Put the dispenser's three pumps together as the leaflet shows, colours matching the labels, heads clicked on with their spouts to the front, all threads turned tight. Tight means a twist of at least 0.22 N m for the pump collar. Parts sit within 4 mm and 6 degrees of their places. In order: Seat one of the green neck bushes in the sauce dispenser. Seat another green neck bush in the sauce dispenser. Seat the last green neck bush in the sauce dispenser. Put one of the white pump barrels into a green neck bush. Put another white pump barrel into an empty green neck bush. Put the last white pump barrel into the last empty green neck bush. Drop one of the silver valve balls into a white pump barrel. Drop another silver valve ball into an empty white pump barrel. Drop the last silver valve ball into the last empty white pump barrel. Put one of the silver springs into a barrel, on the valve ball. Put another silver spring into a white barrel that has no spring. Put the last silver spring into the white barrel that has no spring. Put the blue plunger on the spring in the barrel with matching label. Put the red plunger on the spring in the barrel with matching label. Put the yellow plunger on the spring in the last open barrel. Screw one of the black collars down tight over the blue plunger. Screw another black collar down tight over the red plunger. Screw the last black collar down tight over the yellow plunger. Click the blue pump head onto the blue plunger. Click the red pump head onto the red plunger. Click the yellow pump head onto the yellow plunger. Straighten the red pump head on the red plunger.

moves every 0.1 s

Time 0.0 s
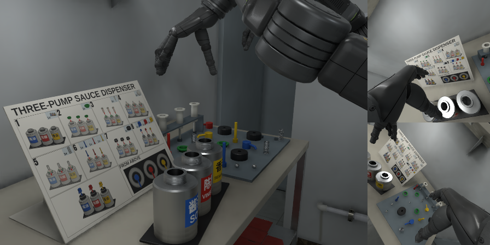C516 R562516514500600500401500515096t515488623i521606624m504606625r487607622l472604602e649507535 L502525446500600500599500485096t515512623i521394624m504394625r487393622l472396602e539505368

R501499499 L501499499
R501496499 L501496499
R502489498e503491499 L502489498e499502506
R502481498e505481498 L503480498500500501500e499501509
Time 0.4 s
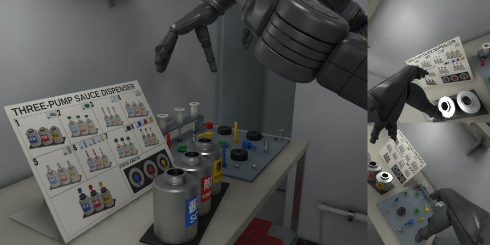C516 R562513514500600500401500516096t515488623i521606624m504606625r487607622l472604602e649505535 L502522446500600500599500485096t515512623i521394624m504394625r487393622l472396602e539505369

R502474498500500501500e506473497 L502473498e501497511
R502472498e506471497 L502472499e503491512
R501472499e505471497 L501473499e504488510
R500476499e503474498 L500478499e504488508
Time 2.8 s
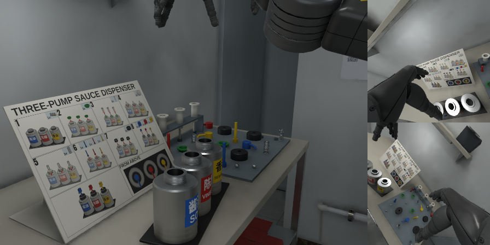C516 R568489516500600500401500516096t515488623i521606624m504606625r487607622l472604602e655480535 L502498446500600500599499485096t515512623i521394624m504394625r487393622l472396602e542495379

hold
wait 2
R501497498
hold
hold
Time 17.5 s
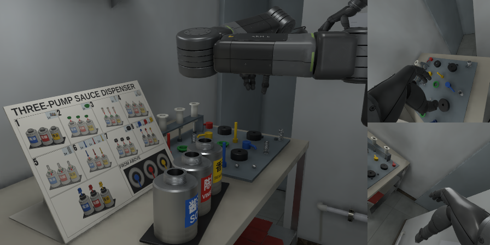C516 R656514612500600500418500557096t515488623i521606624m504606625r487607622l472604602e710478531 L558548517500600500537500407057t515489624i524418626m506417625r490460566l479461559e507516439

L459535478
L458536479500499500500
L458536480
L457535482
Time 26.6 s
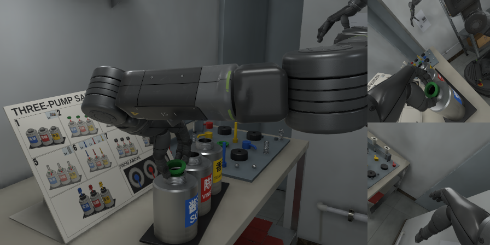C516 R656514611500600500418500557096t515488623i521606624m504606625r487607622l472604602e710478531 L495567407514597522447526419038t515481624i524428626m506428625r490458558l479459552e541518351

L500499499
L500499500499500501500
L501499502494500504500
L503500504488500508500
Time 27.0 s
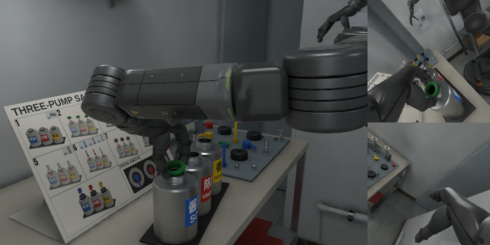C516 R656514611500600500418500557096t515488623i521606624m504606625r487607622l472604602e710478531 L495567407513597519447523418037t516480624i524428626m506428625r490458558l479459552e542518351

L504500505485500510500
L504500505485500510500
L503500504491500506500
hold
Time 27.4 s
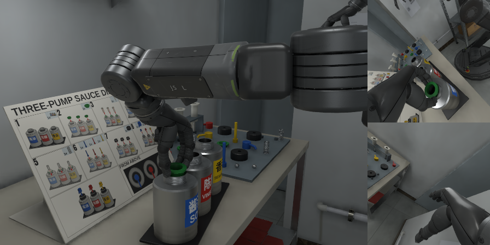C516 R656514611500600500418500557096t515488623i521606624m504606625r487607622l472604602e710478531 L495568408501600500445501416037t516480624i524428626m506428625r490458558l479459552e543512350

L501499501499500500500
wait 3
Lt500496500i500502500m500501500
Lt500499500i500500501m500501500
Lt500501500i500499500m500499500
Lt500502500i500498500m500498500
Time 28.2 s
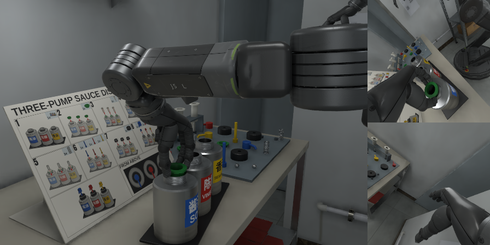C516 R656514611500600500418500557096t515488623i521606624m504606625r487607622l472604602e710478531 L496568408501600500445500416040t515482625i524426626m506427625r490458558l479459552e543512350

Lt500502500i500498499m500497500
Lt500503500i500497500m500497500
Li500495500m500497500r500501502l500501501
Lt500501500i500497500m500497500r500502503l501502503
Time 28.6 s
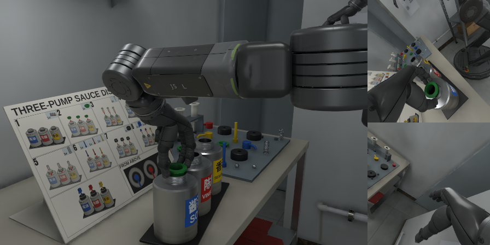C516 R656514611500600500418500557096t515488623i521606624m504606625r487607622l472604602e710478531 L496568408501600500445500416047t515485625i524422626m506424625r490458559l478460553e543512350

Lr500502504l501502503
Lr500502504l500501505
hold
Lr500500502
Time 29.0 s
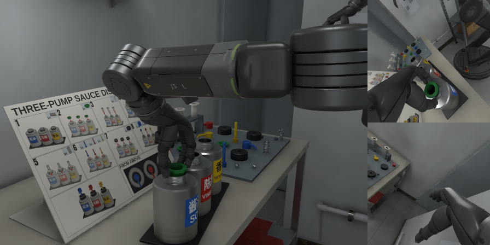C516 R656514611500600500418500557096t515488623i521606624m504606625r487607622l472604602e710478531 L496568408501600500445500416048t515485625i524422626m506422625r490461563l478461558e543512350

L500498501r500500502l501500502
L500495501
L501492501r500500502
L501491500r500499501
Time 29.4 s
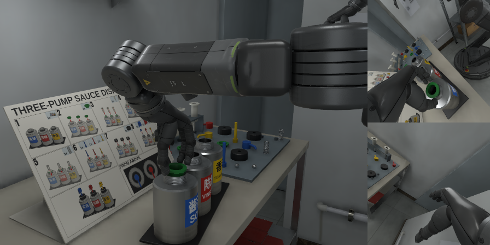C516 R656514611500600500418500557096t515488623i521606624m504606625r487607622l472604602e710478531 L495566408501600500445500416048t515485625i524422626m506422625r490461565l479461560e543512350

L501493500r500499501
hold
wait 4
L501498500t500494500i500507500m500506500
L501497500t500488500i500513500m500511500
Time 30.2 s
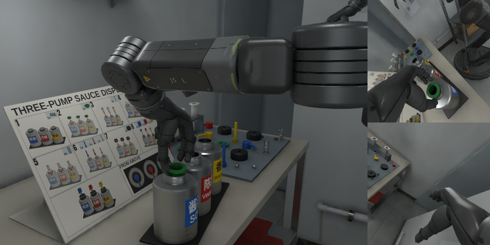C516 R656514611500600500418500557096t515488623i521606624m504606625r487607622l472604602e710478531 L495565408501600500445500416045t515484625i524423626m506423625r490460566l479461560e543512350

Lt500494500i500506500m500506500
Lt500494499i499504499m500503499r500500499l500499499
Lt500499500i499503499m500502500r500500501l500499500
Lt500496500m500505500r500500501
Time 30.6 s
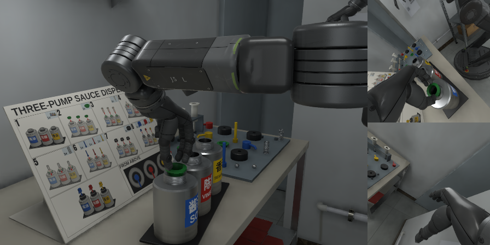C516 R656514611500600500418500557096t515488623i521606624m504606625r487607622l472604602e710478531 L496564408501600500445500416028t515475624i523432625m506431625r490460566l479461559e543511350

L501501500t500499500i500502500m500501500r500500501
L501503500500501501500t500493498i500504499m500503499r500500498l500500498
L500505501500507501500t500498500i501500500m500501500r500500499l500501500
L500507501500513500500t500495499i500501500m500503500r500500498l500500499
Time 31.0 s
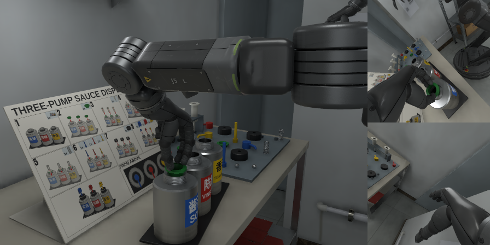C516 R656514611500600500418500557096t515488623i521606624m504606625r487607622l472604602e710478531 L496565408500600500442500418020t516471624i523436625m506434624r490460565l478461559e543512350

L500509500500517499500t500495499i500501500m500503500r500500497l501500497
L500511500500515500500l501499497
L499511500499504500500i500501500r500500497
L499513500499492500500r500500497l500500498
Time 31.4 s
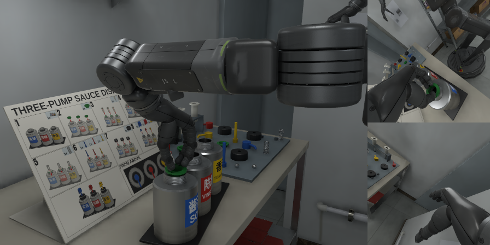C516 R656514611500600500418500557096t515488623i521606624m504606625r487607622l472604602e710478531 L496566408500600501429500429015t517468623i523437624m506438623r490460563l479460556e539512352

L499514499499485499500
L499514499499484499500r500500497l500500498
L498513499499489499500
hold
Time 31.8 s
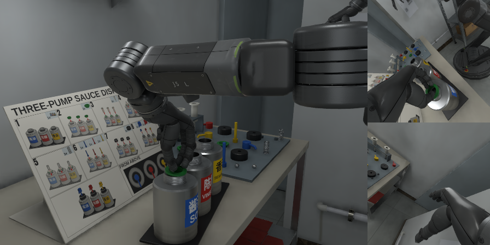C516 R657514611500600500418500557096t515488623i521606624m504606625r487607622l472604602e710478531 L496567408500600500444500417012t515465622i523439624m506438623r490460559l479460554e543512350

Lm500500501r500499499l500499499
Li500499501
Lt500502501i500497502m500498502r500498499
L496510498499499501500t500503501m500497502r500499500
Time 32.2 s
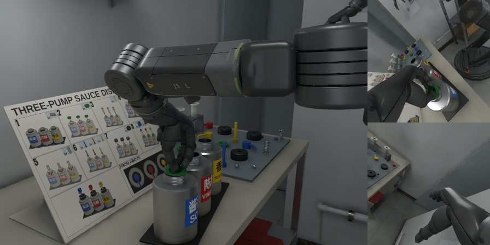C516 R657514611500600500418500557096t515488623i521606624m504606625r487607622l472604602e710478531 L497567408501600501445501417009t515464622i523440623m506440623r490459558l478459553e543512350

Lt500504501i500496502m500496502r500500502l501500501
Ll501501502
L496507498t500505502r500500503l501501503
L496502498t500506502i501496502r500500503l500501503
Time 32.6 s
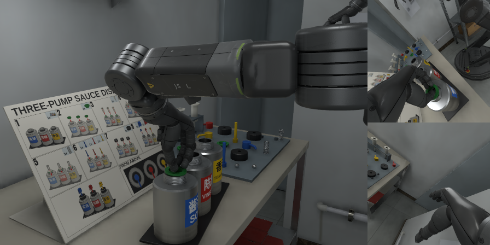C516 R657514611500600500418500557096t515488623i521606624m504606625r487607622l472604602e710478531 L497567408500600501445501416010t515464622i523440624m506439623r490459560l479460555e543512350

L497498499m500496502
L498495499i500497501r500501502l500500502
L499495499
L501496500t500505501i500498500r500501503l500501502
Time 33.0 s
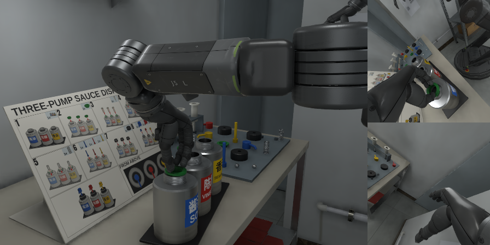C516 R655514611500600500418500557096t515488623i521606624m504606625r487607622l472604602e710478531 L495566407500600500446500416018t515469624i523436625m506435625r490460563l479460557e543512349

Ll500500502
hold
Ll500500501
L500498502t500503500i500498500m500497500
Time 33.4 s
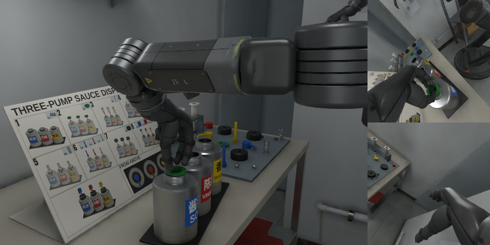C516 R656514611500600500418500557096t515488623i521606624m504606625r487607622l472604602e710478531 L496566408500600500446500416022t515472624i524434625m506435625r490460566l478461559e543512349

L501491504t500508500i500492500m500491500
L503484509500499500500t500513500i500487500m500486500
L508484524500497500500t500515500i500485500m500485500
L513489540500495500500i500490500
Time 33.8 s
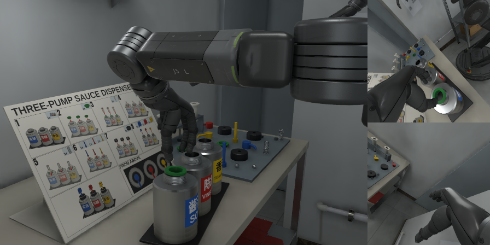C516 R656514611500600501418500557096t515488623i521606624m504606625r487607622l472604602e710478531 L497561412500600500447500415047t515484625i524422625m506422625r490460566l478461560e543510350

L517496556500493500500
L519502564500491500500
L521505568500491500500
L522506569500491500500
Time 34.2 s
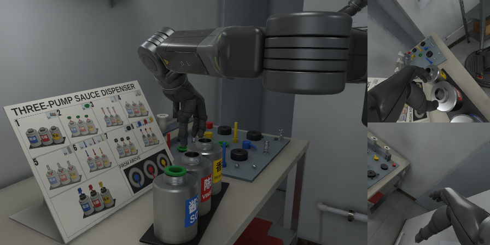C516 R656514611500600500418500557096t515488623i521606624m504606625r487607622l472604602e710478531 L505562439500600499458499409057t515489624i524417625m506417625r490460566l478461560e536509355

L521505568501491500500
L521506568501490500500
L521507568501490500500
L521509568501491500500
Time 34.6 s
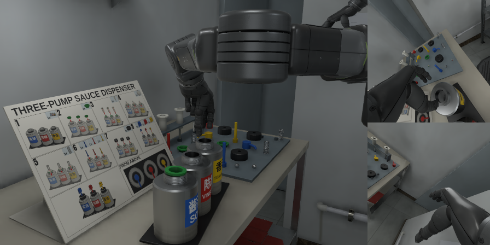C516 R656514611500600500418500557096t515488623i521606624m504606625r487607622l472604602e710478531 L513565466501600499470499405057t515489625i524417625m506417625r490460566l478461560e523508368

L521513567501491500500
L521518566501491501500
L520521566501491501500
L520521565501491501500
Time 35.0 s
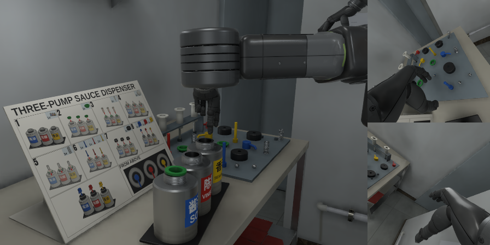C516 R656514611500600500418500557096t515488623i521606624m504606625r487607622l472604602e710478531 L520571490501600499480500402057t515489625i524417625m506417625r490460566l478461560e510514390

L520522565501491500500
L520522564501491501500e489520568
L519523564500491501500
L519522564501491501500
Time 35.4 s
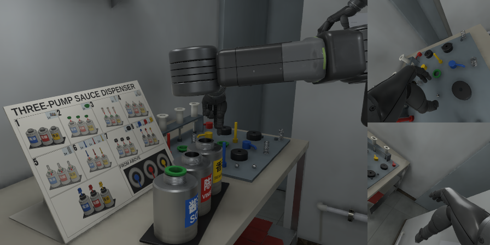C516 R656514612500600500418500557096t515488623i521606624m504606625r487607622l472604602e710478531 L529581519501600500494500400057t515489625i524417625m506417625r490460566l478461560e505522417

L518526558501491501500
L515528550501492501500
L509527533500495501500
L504522517500497501500
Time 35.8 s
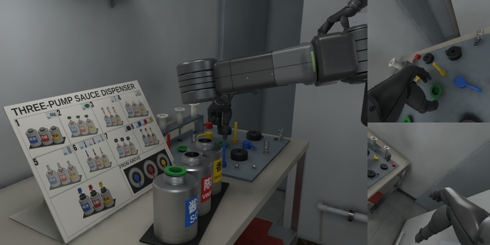C516 R656514612500600500418500557096t515488623i521606624m504606625r487607622l472604602e710478531 L535592537501600500502500400057t515489625i524417625m506417625r490460566l478461560e509531438

L500513505
hold
L499500499
hold
hold
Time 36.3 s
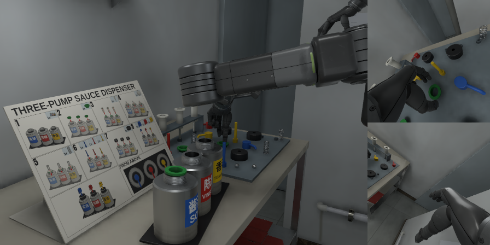C516 R656514612500600500418500557096t515488623i521606624m504606625r487607622l472604602e710478531 L535595538500600500503500400057t515489625i524417625m506417625r490460566l478461560e509532440

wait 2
L500499498
hold
L500499498
hold
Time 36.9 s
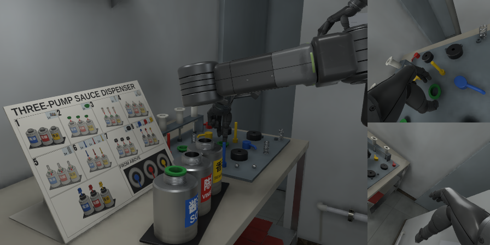C516 R656514612500600500418500557096t515488623i521606624m504606625r487607622l472604602e710478531 L535595537500600500503500400057t515489625i524417625m506417625r490460566l478461560e509532440

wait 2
L500505498
L500512497
L501515497e501503502
L501513498
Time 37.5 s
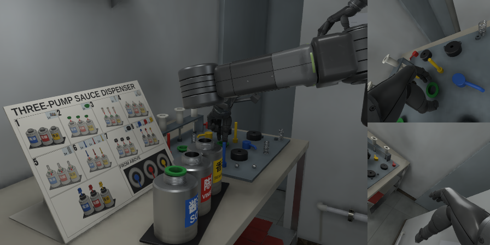C516 R656514612500600500418500557096t515488623i521606624m504606625r487607622l472604602e710478531 L535599537500600500504500400057t515489625i524417625m506417625r490460566l478461560e510534440

L500507499
L500503499
hold
hold
hold
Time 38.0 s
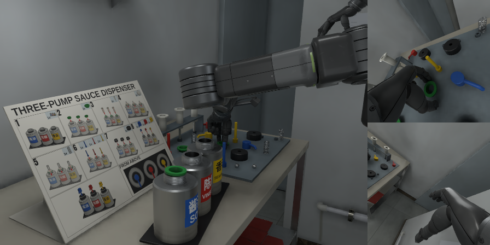C516 R656514612500600500418500557096t515488623i521606624m504606625r487607622l472604602e710478531 L535601537500600500503500400057t515490624i524417625m506417625r490460566l478461560e510534440

L500499499t500494500i500505500m500505500
L500497499
Lt500494500i500505500
Lt500495500i500505500m500505500
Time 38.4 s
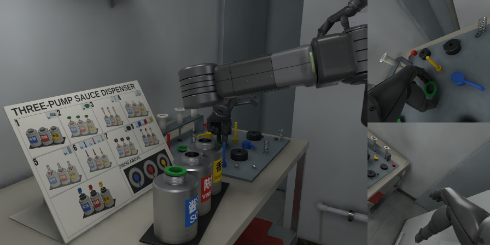C516 R656514612500600500418500557096t515488623i521606624m504606625r487607622l472604602e710478531 L535600537500600500503500400047t515484625i524422625m506422625r490460566l478461560e510534440

Li500505500m500505500
Lt500496500i500505500
Lt500496500i500505500m500504500
Lt500501500i500505500m500504500
Lt500501500i499500500m500501500
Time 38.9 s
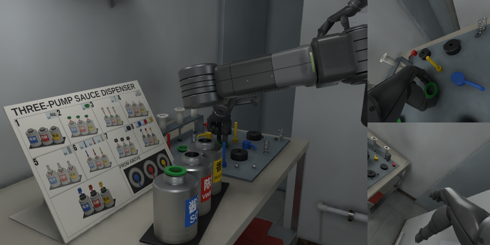C516 R656514612500600500418500557096t515488623i521606624m504606625r487607622l472604602e710478531 L535600537500600500503500400039t515481625i524427626m506427625r490460566l478461560e510534440

Lt500494499i499502499l501500499
Lt501489498i500502499m500501499r500500497l501500497
Li500503499
Lt500492499i500505499m500503499r500500497
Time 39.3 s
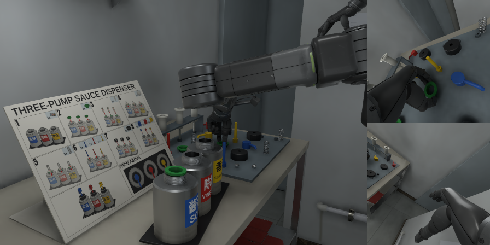C516 R656514612500600500418500557096t515488623i521606624m504606625r487607622l472604602e710478531 L535600537500600500504500400038t515480624i524427625m506427625r491460563l479461557e510534440

L501493499t500494499m500504499r500500497l500500498
L500483498l500500498
L497473490501500500500r500500497l500499498
L494469476502500500500l500499498
